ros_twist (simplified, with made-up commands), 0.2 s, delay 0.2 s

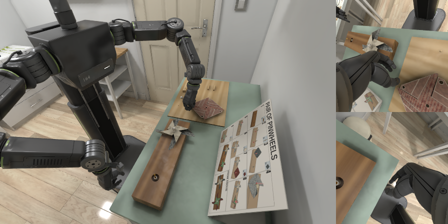R 439 -260 840, 0 60 -80, 1 -80 -60, 8, tips 12 25 104, 13 53 106, 5 37 62, -8 34 55, -18 33 50. L 503 238 871, 18 37 -91, 26 87 41, 25, tips 13 -20 105, 20 -58 105, 5 -58 105, -8 -33 56, -18 -32 50. Base. Camera 782 -376 1438, -43 60 -67, 84 54 -6

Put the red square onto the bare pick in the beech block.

right_twist: {linear: {x: 0.000, y: 0.000, z: 0.000}, angular: {x: 0.00, y: 0.00, z: 0.00}}
right_gripper: {position: 0.008}
right_thumb: {thumb_x: 0.000, thumb_y: 0.000, thumb_z: 0.000}
right_index: {index_x: 0.000, index_y: 0.000, index_z: 0.000}
right_middle: {middle_x: 0.000, middle_y: 0.000, middle_z: 0.000}
right_ring: {ring_x: 0.000, ring_y: 0.000, ring_z: 0.000}
right_little: {little_x: 0.000, little_y: 0.000, little_z: 0.000}
left_twist: {linear: {x: 0.001, y: 0.015, z: -0.087}, angular: {x: 0.06, y: 0.01, z: -0.08}}
left_gripper: {position: 0.022}
left_thumb: {thumb_x: -0.005, thumb_y: 0.040, thumb_z: 0.010}
left_index: {index_x: 0.005, index_y: -0.022, index_z: 0.005}
left_middle: {middle_x: 0.000, middle_y: -0.014, middle_z: 0.005}
left_ring: {ring_x: 0.000, ring_y: -0.005, ring_z: 0.005}
left_little: {little_x: 0.000, little_y: 0.000, little_z: 0.000}
cmd_vel: {linear: {x: 0.000, y: 0.000}, angular: {z: 0.00}}
